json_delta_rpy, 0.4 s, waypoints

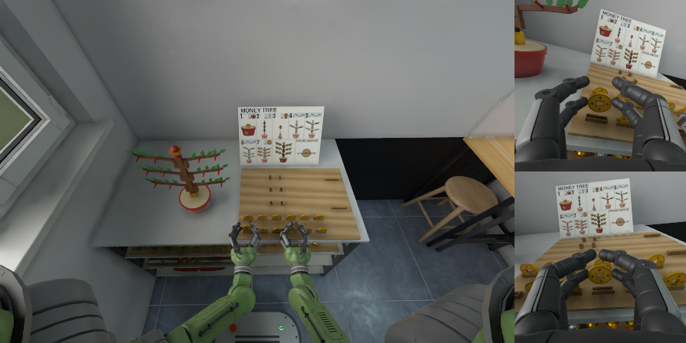R 456 -147 75, 100 1 -9, 0 -100 -6, 2, tips 18 -13 142, 18 6 140, -18 25 146, -18 -26 146. L 455 47 75, 100 -2 -9, 0 -98 22, 32, tips 18 24 146, 18 -23 146, -18 -27 147, -18 27 147. Base. Head 0 52. Camera 106 0 888, 61 0 -79, 0 -100 0

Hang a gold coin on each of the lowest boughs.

{"right": {"position": {"x": 17.5, "y": 35.9, "z": 46.8}, "rotation": {"roll": -8.8, "pitch": -0.8, "yaw": 1.1}, "grip": 0.27, "thumb": {"thumb_x": 0.0, "thumb_y": -12.7, "thumb_z": 4.7}, "index": {"index_x": 0.0, "index_y": 19.3, "index_z": 6.6}, "middle": {"middle_x": 0.0, "middle_y": -0.2, "middle_z": 0.7}, "ring": {"ring_x": 0.0, "ring_y": 1.4, "ring_z": 0.7}}, "left": {"position": {"x": 16.9, "y": 32.6, "z": 48.3}, "rotation": {"roll": 10.1, "pitch": -1.1, "yaw": -0.6}, "grip": 0.27, "thumb": {"thumb_x": -0.2, "thumb_y": 0.4, "thumb_z": 0.1}, "index": {"index_x": 0.0, "index_y": -1.0, "index_z": 0.4}, "middle": {"middle_x": 0.0, "middle_y": 2.2, "middle_z": -0.3}, "ring": {"ring_x": 0.0, "ring_y": -2.0, "ring_z": -0.3}}, "base": {"forward": 0.0, "left": -0.5, "turn_left": 0.0}, "head": {"pan": -0.4, "tilt": 0.1}}
